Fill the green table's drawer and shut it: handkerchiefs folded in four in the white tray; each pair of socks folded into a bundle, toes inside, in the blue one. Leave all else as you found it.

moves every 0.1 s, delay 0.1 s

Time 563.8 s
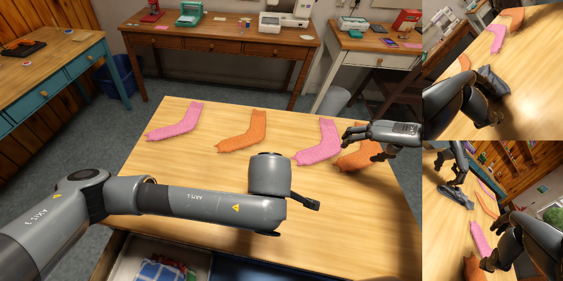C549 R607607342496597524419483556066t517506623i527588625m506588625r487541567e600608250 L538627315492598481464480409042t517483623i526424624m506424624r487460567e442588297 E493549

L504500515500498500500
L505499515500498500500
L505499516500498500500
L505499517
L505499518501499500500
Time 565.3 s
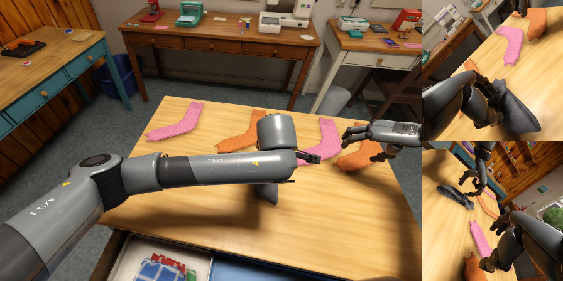C549 R607607342496597524419483556066t517506623i527588625m506588625r487541567e600608250 L544622335493598483465482408042t517483623i526424624m506424624r487460567e450581301 E493549

L499498496503504498500
L498500492503505498500
L498500489503505498500
L498500487503504499500
L499500486503504499500
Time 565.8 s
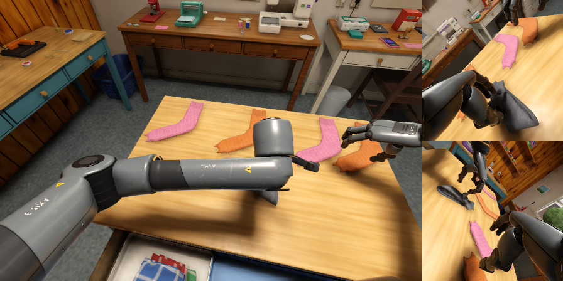C549 R607607342496597524419483556066t517506623i527588625m506588625r487541567e600608250 L544620332495599489458488410042t517483623i526424624m506424624r487460567e446582300 E493549

L499500486502504499500
L498501485502504499500
L497501485502503499500e491501499
L498500485502503499500
L498500486502503499500
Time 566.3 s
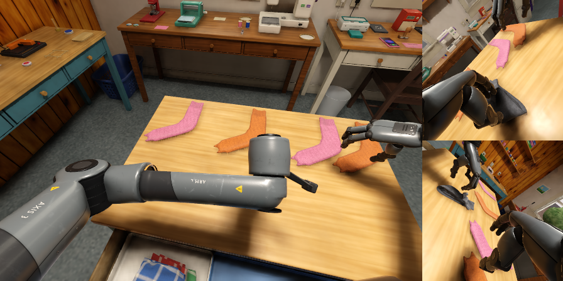C549 R607607342496597524419483556066t517506623i527588625m506588625r487541567e600608250 L543620324497600495451494413042t517483623i526424624m506424624r487460567e441583299 E493549

L498501486502503499500
L499500492
hold
L500500500
hold
Lt500498500i500502500m500502500
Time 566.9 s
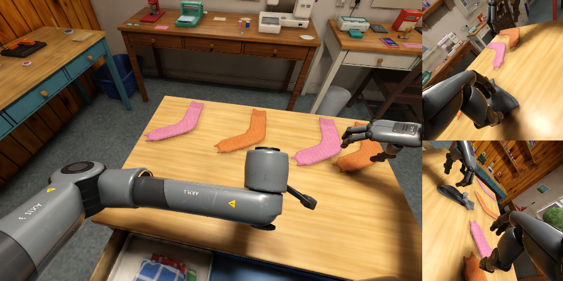C549 R607607342496597524419483556066t517506623i527588625m506588625r487541567e600608250 L543620320498600497448497414042t517483623i526424624m506424624r487460567e439584299 E493549

L500501499501500499500t500495500
L500503498502500498500t500498500i500501500
L500505497503501498500t500494500i500502500m500503500
L500506497504501498500t500501500i500500501m500500501
L500507498504501498500
